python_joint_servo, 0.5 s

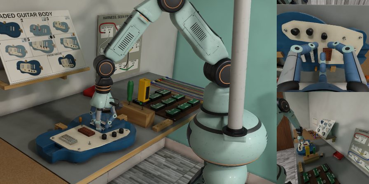R joints -26 31 107 -6 35 -4, 421 216 52, 1 0 -100, 82 57 1, 30, tips 0 -23 146, 20 12 146, -20 11 146. Torso joints 290. Base. Camera 53 1299 626, 19 -92 -34, -97 -23 7
arm.servo_j([-0.462, 0.543, 1.868, -0.101, 0.615, -0.071])
arm.gripper.move(0.030)
arm.move_thumb(0.000, -0.023, 0.146)
arm.move_index(0.020, 0.012, 0.146)
arm.move_middle(-0.020, 0.011, 0.146)
torso.move(0.290)
base.move(0.000, 0.000, 0.000)

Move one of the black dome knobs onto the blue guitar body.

arm.servo_j([-0.499, 0.597, 1.902, -0.112, 0.534, -0.020])
arm.move_index(0.020, 0.011, 0.146)
